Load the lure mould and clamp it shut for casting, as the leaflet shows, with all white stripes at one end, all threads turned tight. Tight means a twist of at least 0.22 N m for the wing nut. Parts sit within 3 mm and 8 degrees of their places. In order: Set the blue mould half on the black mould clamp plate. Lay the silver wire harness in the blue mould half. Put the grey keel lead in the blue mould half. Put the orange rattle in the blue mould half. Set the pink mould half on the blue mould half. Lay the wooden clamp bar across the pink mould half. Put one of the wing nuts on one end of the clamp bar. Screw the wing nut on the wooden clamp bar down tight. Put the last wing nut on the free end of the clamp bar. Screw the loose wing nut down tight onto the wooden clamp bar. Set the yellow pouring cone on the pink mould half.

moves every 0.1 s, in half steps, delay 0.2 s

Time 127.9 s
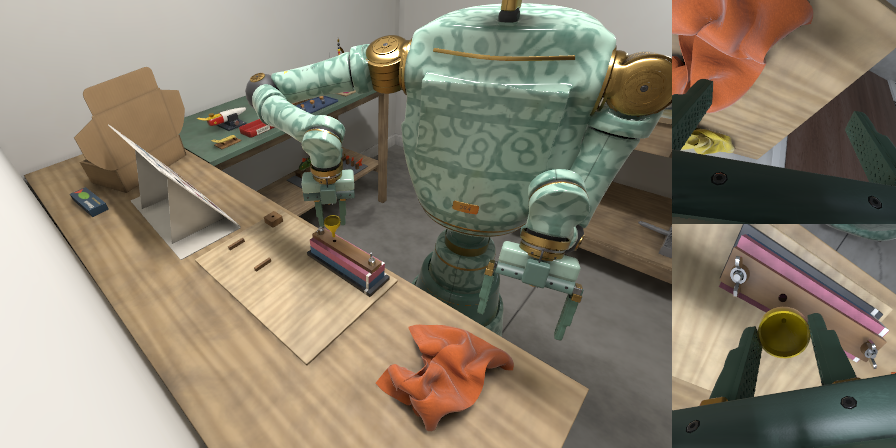C538 R487634421500600500600500500039e448575482 L567635348480591463588499452110e612636406

hold
R501500502
R501500504
R500502508
R499502511
R500506508
R501510504
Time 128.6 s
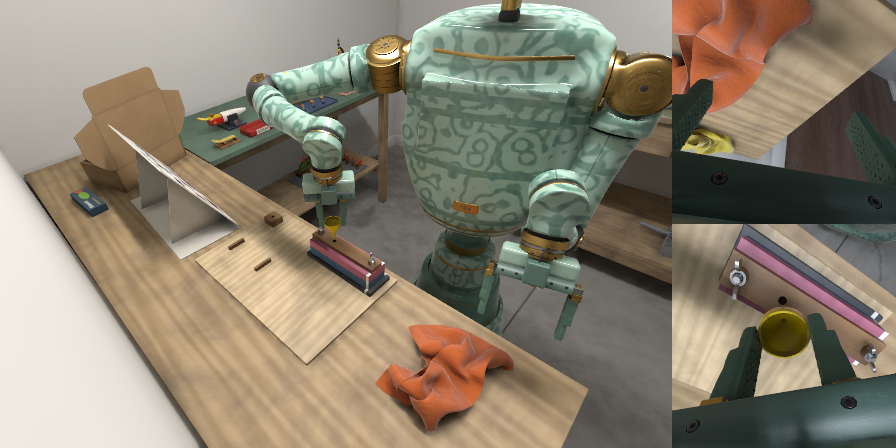C538 R487634422500600500600500501039e448575482 L567635348480591463588499452110e612636406

R501512502
R500510500
R500510500
R500510500
R502510499
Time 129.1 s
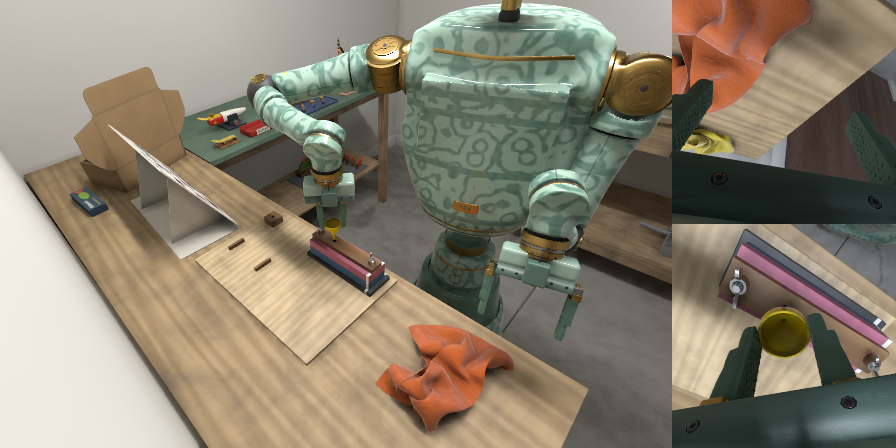C538 R487637423500600500600500501039e448576483 L567635348480591463588499452110e612636406

R502510499
R501512502
R501512502
R500510500
R502510499
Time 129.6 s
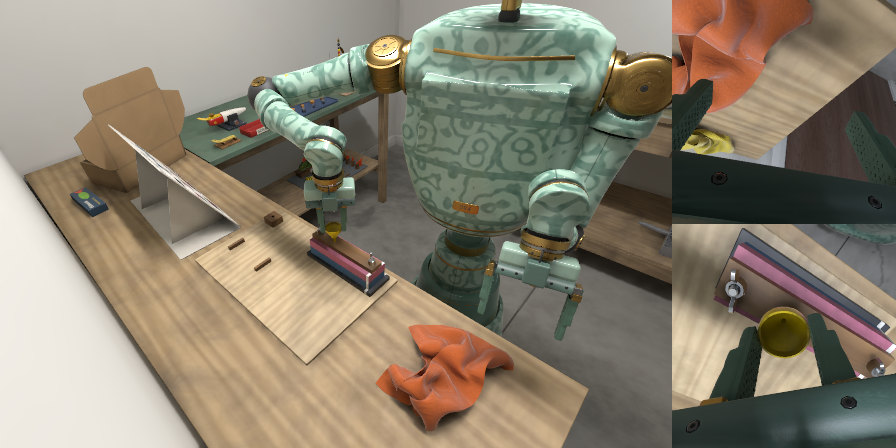C538 R487640423500600500600500501039e449577483 L567635348480591463588499452110e612636406

R502510499
R500510500
hold
hold
hold
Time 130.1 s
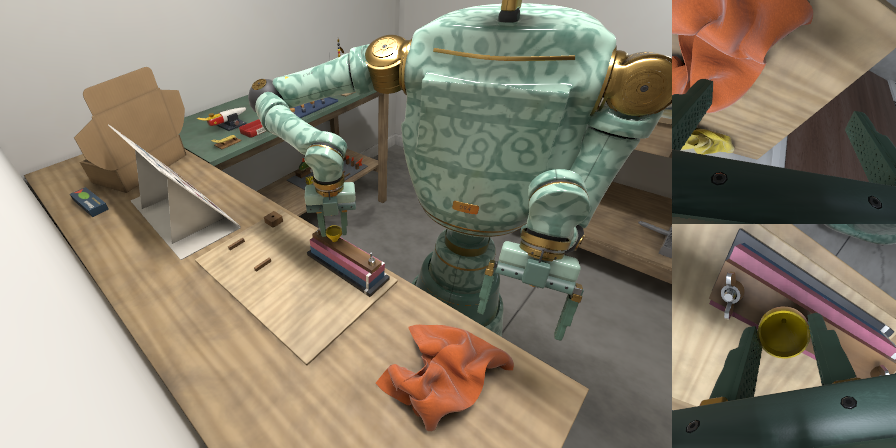C538 R487643422500600500600500501039e449578483 L567635348480591463588499452110e612636406

hold
R501500502500502500513
hold
hold
hold
R500484500
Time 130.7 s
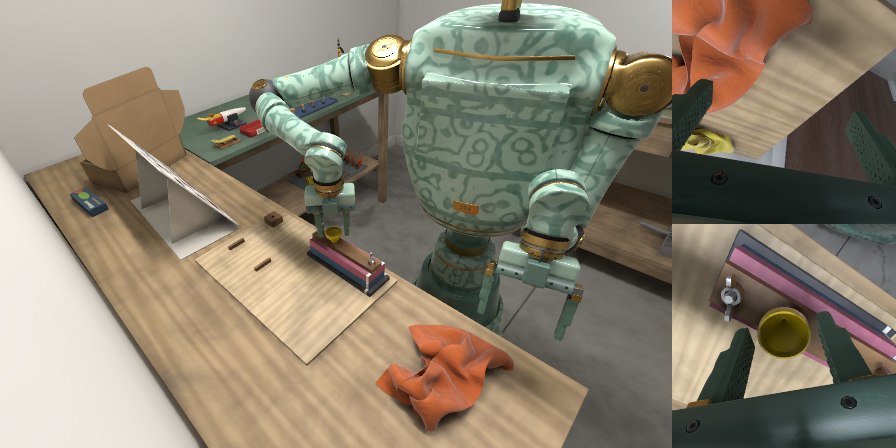C538 R487643423500600500600500500052e449578483 L567635348480591463588499452110e612636406

R500466500
R499438504
R500416508
R500404515
R499408517
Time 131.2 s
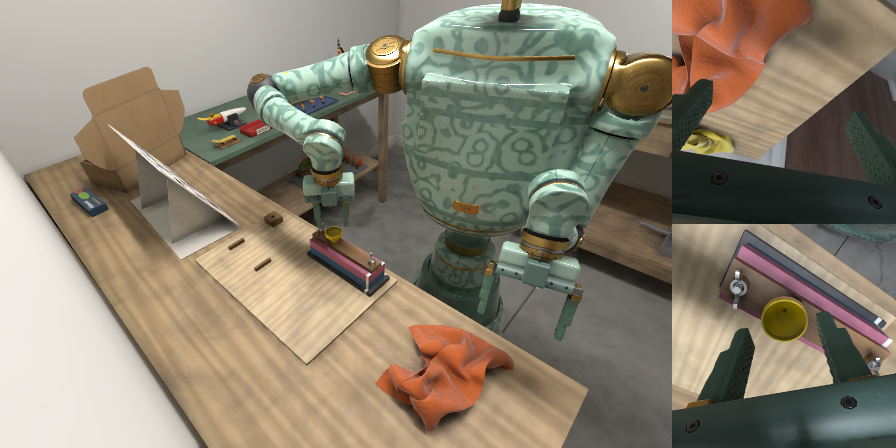C538 R487634423500600500600500500052e448575484 L567635348480591463588499452110e612636406

R500430515
R501454510
R499478504
hold
hold
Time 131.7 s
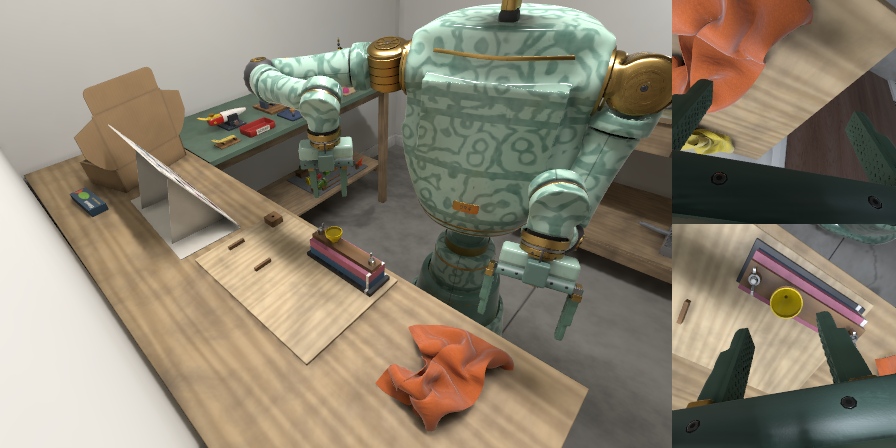C538 R487616426500600500600500500052e448567487 L567635348480591463588499452110e612636406

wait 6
R502498501
hold
hold
hold
hold
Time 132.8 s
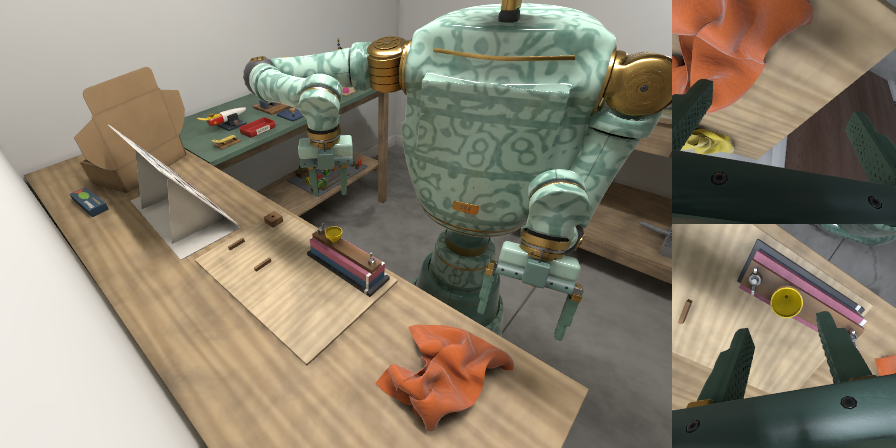C538 R487615426500600500600500500052e448566487 L567635348480591463588499452110e612636406

hold
hold
hold
hold
hold
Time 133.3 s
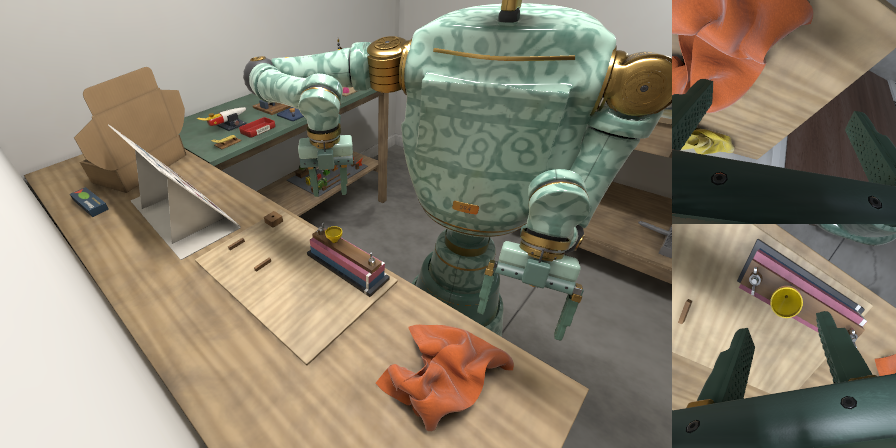C538 R487615426500600500600500500052e448566487 L567635348480591463588499452110e612636406

done
